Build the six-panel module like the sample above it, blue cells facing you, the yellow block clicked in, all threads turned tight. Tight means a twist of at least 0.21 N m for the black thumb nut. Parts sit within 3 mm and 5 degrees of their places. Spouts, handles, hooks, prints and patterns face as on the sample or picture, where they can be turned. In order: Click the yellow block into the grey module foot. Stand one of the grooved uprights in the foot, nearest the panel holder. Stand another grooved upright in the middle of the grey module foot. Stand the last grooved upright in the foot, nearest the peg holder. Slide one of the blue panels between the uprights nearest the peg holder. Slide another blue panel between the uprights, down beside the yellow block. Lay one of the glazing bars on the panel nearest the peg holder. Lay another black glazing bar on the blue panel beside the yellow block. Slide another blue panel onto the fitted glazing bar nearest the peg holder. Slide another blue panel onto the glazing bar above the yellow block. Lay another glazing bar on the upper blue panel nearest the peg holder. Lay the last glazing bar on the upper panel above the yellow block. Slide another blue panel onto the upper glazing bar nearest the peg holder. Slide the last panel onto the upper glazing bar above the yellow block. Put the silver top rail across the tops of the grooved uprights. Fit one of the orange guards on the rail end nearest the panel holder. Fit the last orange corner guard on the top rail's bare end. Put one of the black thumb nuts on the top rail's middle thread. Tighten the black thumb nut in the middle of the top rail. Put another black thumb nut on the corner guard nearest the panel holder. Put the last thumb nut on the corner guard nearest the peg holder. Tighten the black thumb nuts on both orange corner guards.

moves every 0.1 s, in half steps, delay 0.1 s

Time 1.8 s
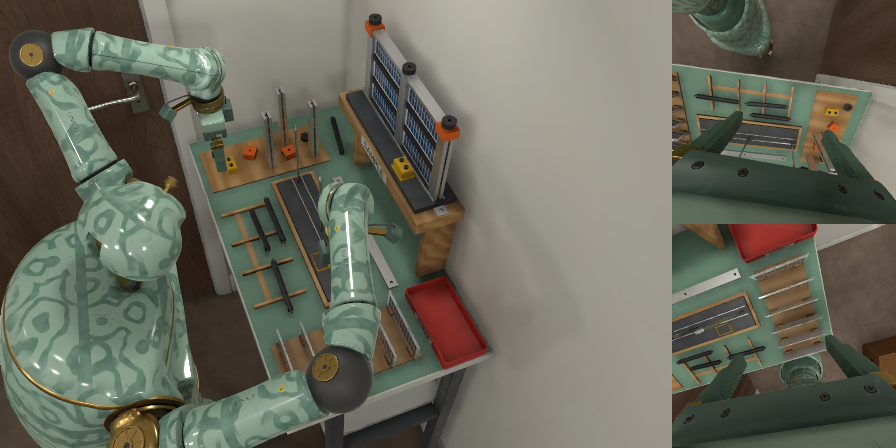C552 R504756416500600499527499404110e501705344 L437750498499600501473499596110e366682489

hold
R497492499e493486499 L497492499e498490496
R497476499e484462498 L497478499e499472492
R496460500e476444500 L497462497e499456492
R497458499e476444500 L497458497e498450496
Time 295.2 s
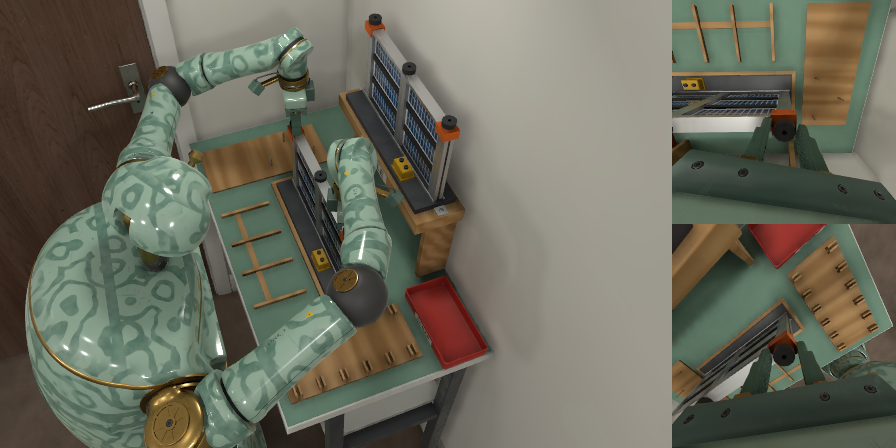C552 R507762449501600500500500400036e508704376 L477763528499600500480500598035e410732528

hold
L498498501500500500500
R497498499
hold
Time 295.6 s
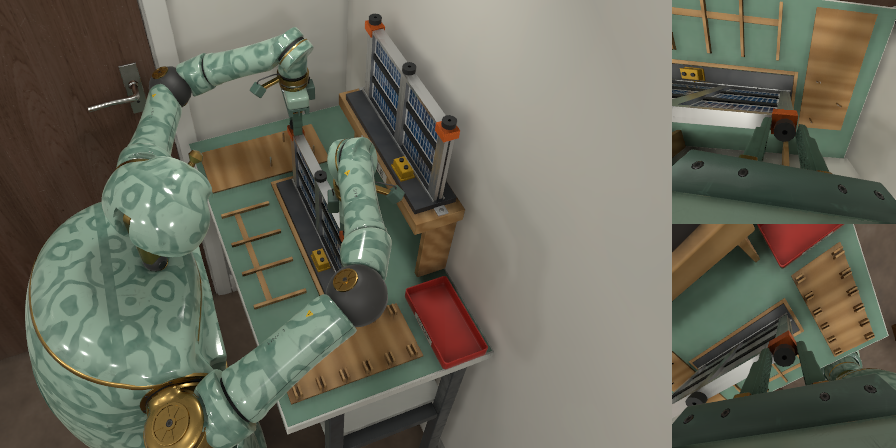C552 R507762449501600500504500400036e508704376 L477763529499600500476500597035e410732528

R499498498500500500464 L499500498500500500465
hold
hold
hold
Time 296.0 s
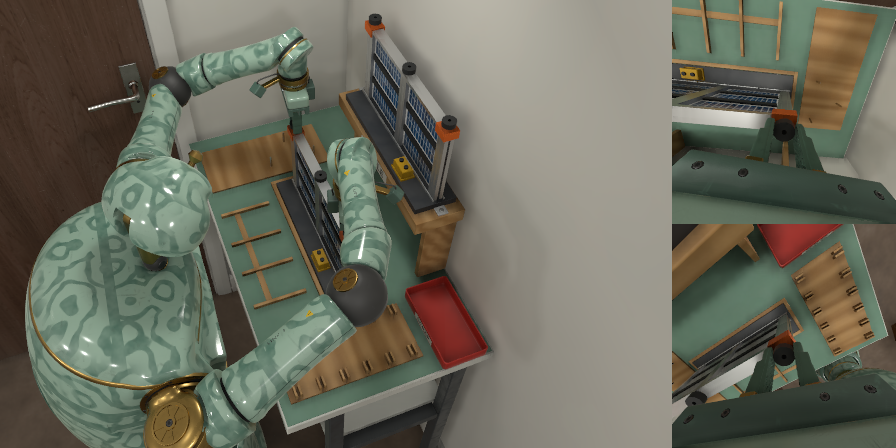C552 R507762449501600500504500400027e508703376 L477763529499600500476500597027e410732528

R500498500500522500500 L499498498500524500500
R500498500500560500500 L499498498500568500500
R500498500500588500500 L499498498500600500500
R500498500500598500500 L499498498500610500500
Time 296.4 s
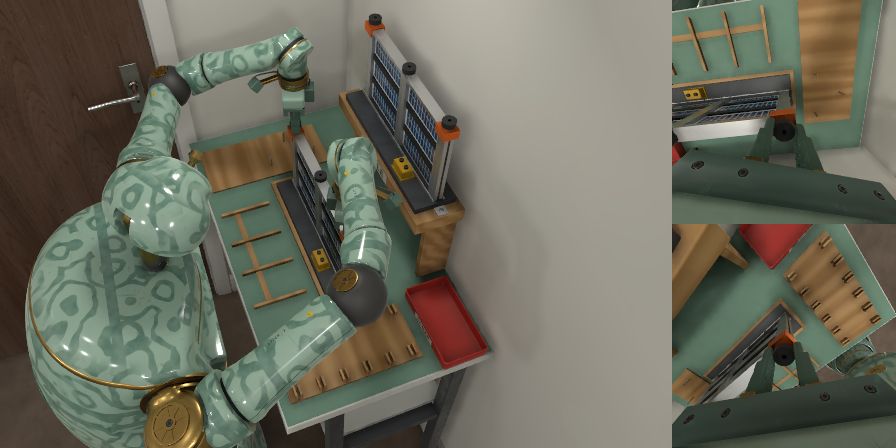C552 R507762449501600500467500405027e508704376 L477763529499600500518500598027e410731528

R500498500500600500500 L499498498500610500500
R500498500500600500500e504512500 L499500498500610500500
R498498501500600500500 L499500498500610500500
R498498501500600500500 L500500500500610500500
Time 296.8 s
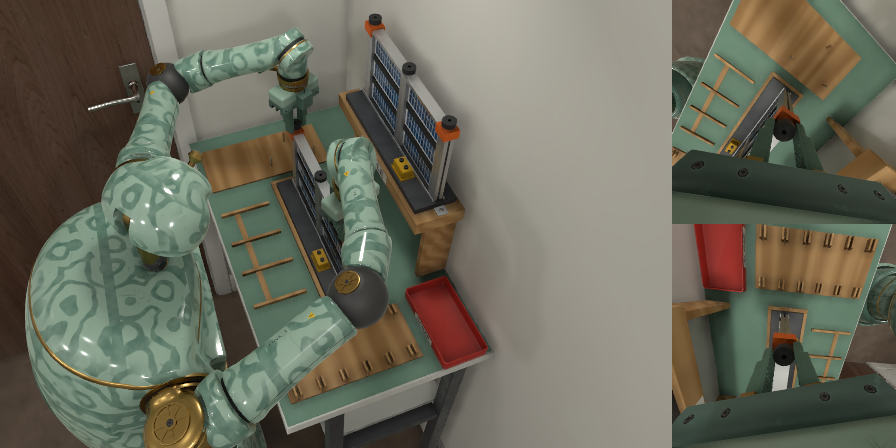C552 R507762449501600499413501451027e509706376 L477763528498600500583501556027e409729528

R498498501500600500500 L500500500500612500500
R498498501500600500500 L500500500500610500500
R498498501500600500500 L500500500500610500500
R498498501500598500500 L501500502500610500500
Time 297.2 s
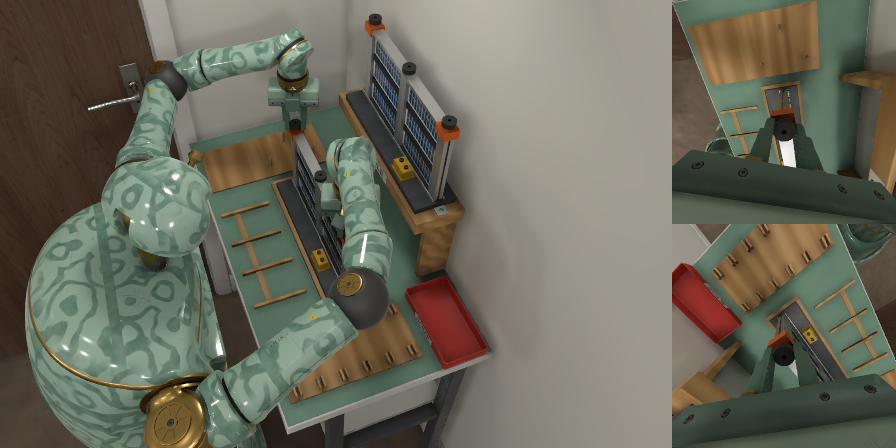C552 R507762449501600499402501522027e509707377 L477763528498600500598502479027e409728528

R498498501500598500500 L501500502500610500500
R498498501500600500500 L501500502500612500500
R498498501500600500500 L503500501500610500500
R498498501502600499500 L503500501500610500500
